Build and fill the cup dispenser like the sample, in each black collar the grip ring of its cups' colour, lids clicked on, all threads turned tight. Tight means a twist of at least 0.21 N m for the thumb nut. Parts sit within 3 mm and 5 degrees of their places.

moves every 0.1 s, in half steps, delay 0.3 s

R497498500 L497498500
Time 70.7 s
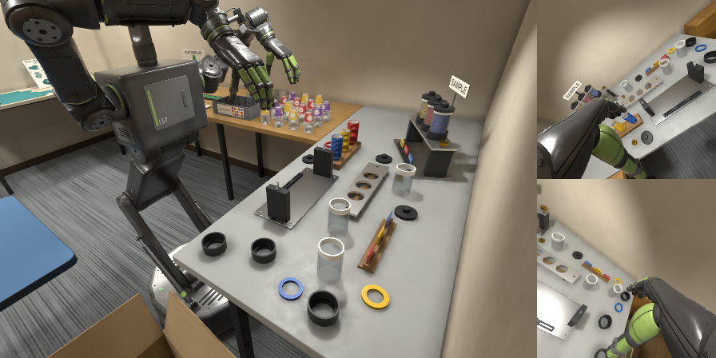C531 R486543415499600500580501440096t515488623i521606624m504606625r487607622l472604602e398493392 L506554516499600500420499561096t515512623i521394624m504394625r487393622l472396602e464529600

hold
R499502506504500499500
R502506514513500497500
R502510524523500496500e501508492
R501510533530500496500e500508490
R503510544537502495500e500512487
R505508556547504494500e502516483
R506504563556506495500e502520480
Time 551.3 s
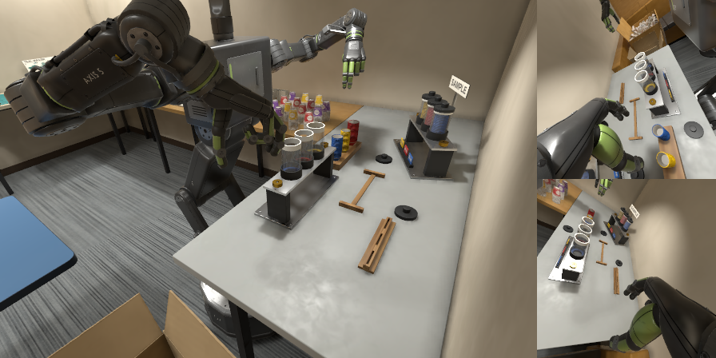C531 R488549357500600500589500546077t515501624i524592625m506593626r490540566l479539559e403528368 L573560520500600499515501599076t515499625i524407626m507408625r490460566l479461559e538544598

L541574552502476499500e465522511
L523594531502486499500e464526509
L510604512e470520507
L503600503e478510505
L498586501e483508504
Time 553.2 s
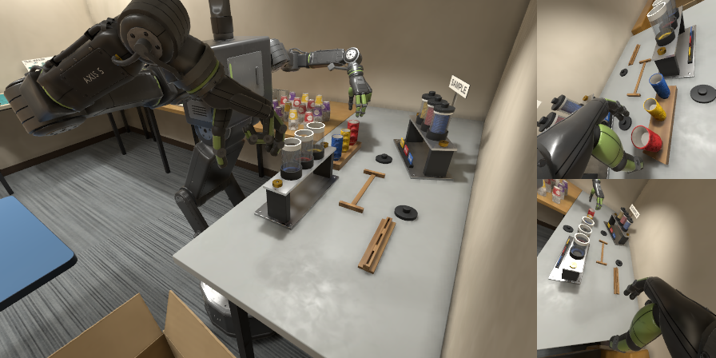C531 R488549357500600500589500546077t515501624i524592625m506593626r490540566l479539559e403527368 L587595539500600500486500599076t515499625i524407626m507408625r490460566l479461559e524552603

L491544495
L492550499t500496500i500503500
L496542501t500497500i500503500
L498526501t500495500i499502500m500503500e499508498
Lt500499500i500502500m500501500
Lt500494500i500502500m500503500r500500499
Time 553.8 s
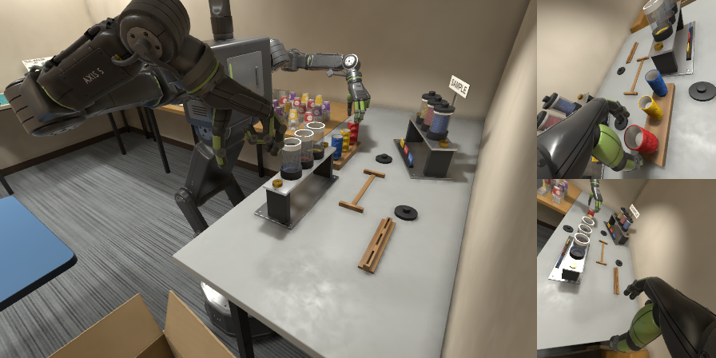C531 R488549357500600500589500546077t515501624i524592625m506593626r490540566l479539559e403527368 L586603539500600500486500599069t515496625i524410626m506412625r490460566l479461559e523552603

Lt500501500i500501500m500499500r500499500
Lt500496500i500503500m500505500r500500501
L500500500t500496500i500504500m500505500r500500501
L500502500t500496500
L500502500t500496500i500504500m500505500
Lt500497500i500505500m500505500
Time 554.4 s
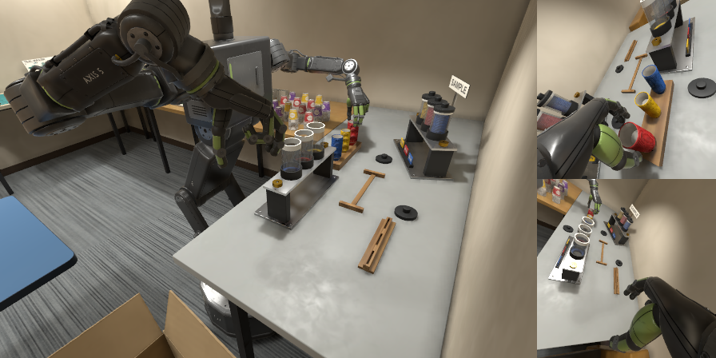C531 R488549357500600500589500546077t515501624i524592625m506593626r490540566l479539559e403527368 L586606539500600500486500599060t515490625i524414626m506416626r490460566l479461559e523553603

Lt500496500m500505500
Lt500496500i500505500m500505500
Lt500496500i500505500m500506500
Lt500501500i500506500m500501500
Li500506500
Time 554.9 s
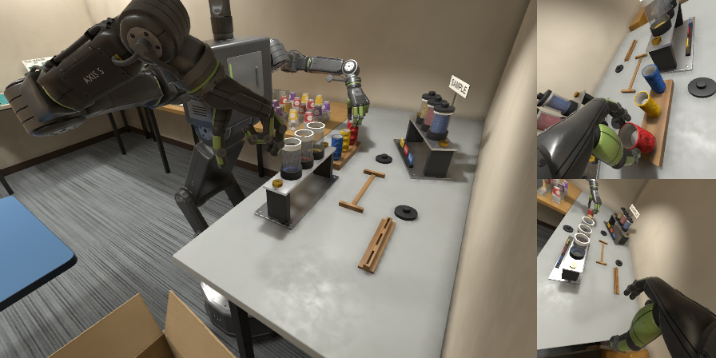C531 R488549357500600500589500546077t515501624i524592625m506593626r490540566l479539559e403527368 L586607539500600500486500599048t515485625i524421626m506423626r490460566l479461559e523553603

Li500506499m500499499
Li500507500
Lt500494499i500502499m500503499r500500499
Lt500489498i499502499m500505499r500500497l500500498
Lt501485498i499503499m500507499
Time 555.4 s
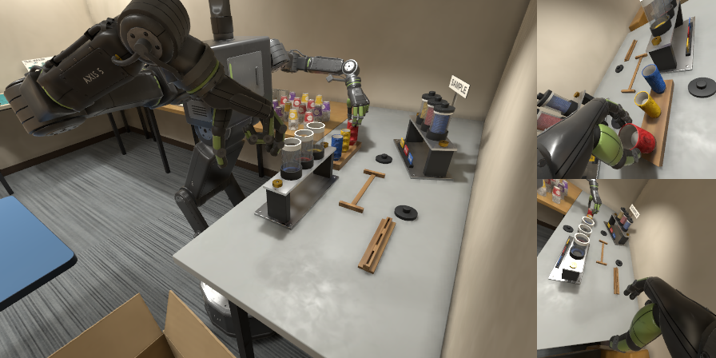C531 R488549357500600500589500546077t515501624i524592625m506593626r490540566l479539559e403527368 L586607539500600500486500599044t515486625i524429625m506425625r490460566l479461559e523553603

Lt501488499i499505499r500500497l500500497
Li499507499m500507499r500500497
L500496500r500500497l501499498
L500482500t500492499i500505499m500505499r500500497l501499498
L498466501i500504499r500500497l500499498
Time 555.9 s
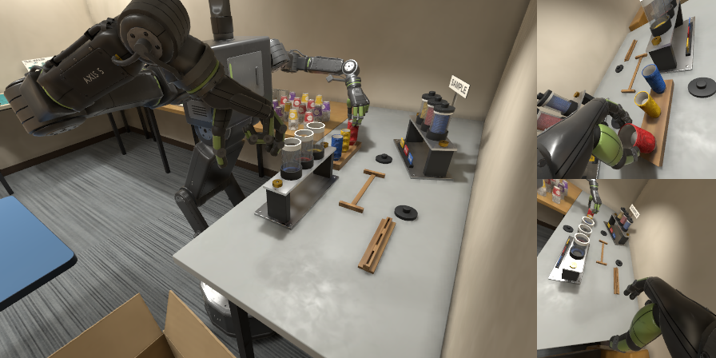C531 R488549357500600500589500546077t515501624i524592625m506593626r490540566l479539559e403527368 L586607539500600500486500599040t515483624i524429625m506426625r490460563l479460557e523553603

L498458501l500500498
L498450501r500499498l500500498
L499428498e503500500
L499408498e513496497
L500396500r499499499l500499499e517494496
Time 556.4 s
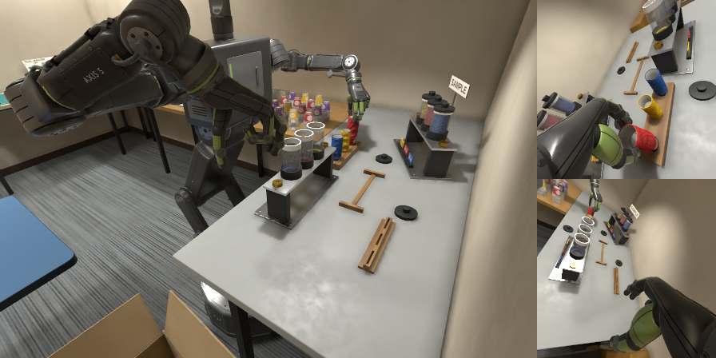C531 R488549357500600500589500546077t515501624i524592625m506593626r490540566l479539559e403527368 L586600539500600500486500599040t515484625i524430625m506427625r490460559l479460554e523552603

L500392500t501489498m500505498r499499498e526488494
L499392498498500501500t501488498i499505499m500506498l500499499e532482492
L495392494498504501500r500499499e538478489
L483398480500512500500r500498499l500500499e547470484
L472408463501522502500e550468482
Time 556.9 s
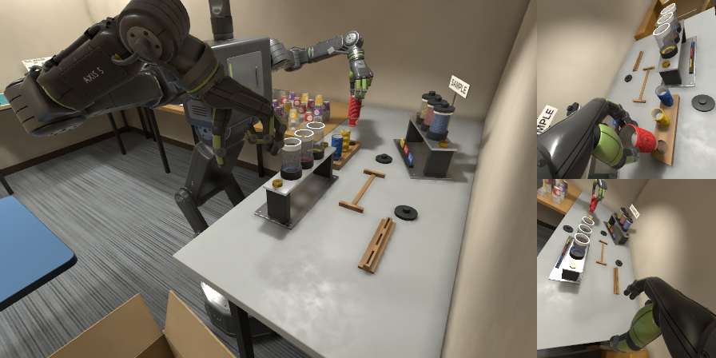C531 R488549357500600500589500546077t515501624i524592625m506593626r490540566l479539559e403527368 L586577539501600500486500599040t515484624i524430625m506427625r490459557l478459552e526551602

L462430448501530502500
L457450442500536500500
L453468437500538500500
L453476437498538501500t500492499i500504500m500505499
L452484439498538501500
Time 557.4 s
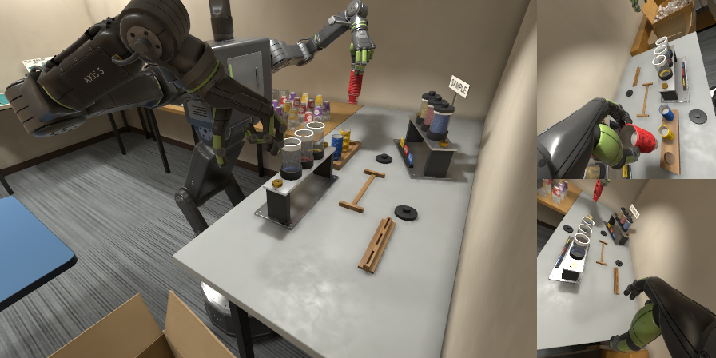C531 R488549357500600500589500546077t515501624i524592625m506593626r490540566l479539559e403528368 L580551530500600500504500600040t516483624i524430625m507427625r490457556l478458551e540542597

L452488439500536500500t500491499
L455490439500536500500t500492499i499504499
L453490437498538501500
L453492440498536501500
L452492439500536500500
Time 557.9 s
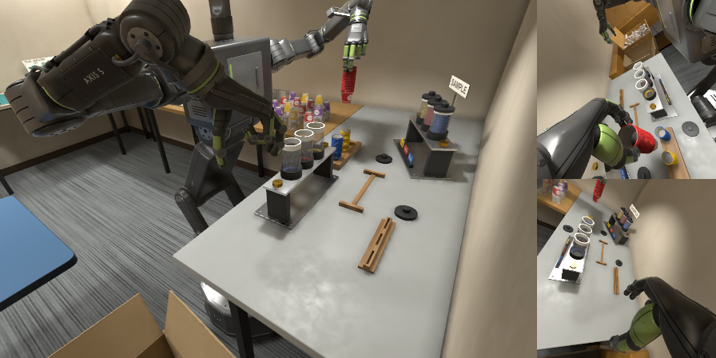C531 R488549357500600500589500546077t515501624i524592625m506593626r490540566l479539559e403528368 L567546513500600501538499592040t516484624i524430626m507427625r490457556l478458551e551533590

L453492440500538500500e538456452
L453490440498538501500e538454445
L453490440498536501500e537458441
L452494439498536501500t501489499m499506498e536460431
L453492440499536498500t501488499i499505499
